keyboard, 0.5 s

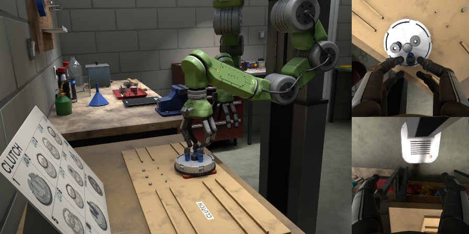R 197 374 1285, 0 100 0, 38 0 -93, 126, tips 18 -74 147, 18 74 147, -18 74 147, -18 -74 147. L 61 341 931, 0 100 0, -83 0 56, 26, tips 19 21 146, 18 -21 146, -18 -22 147, -18 22 147. Base. Camera 430, -1 26 97, 100 4 0

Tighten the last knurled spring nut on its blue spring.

L> a8 r1 w5 q29 middle 0 1 0
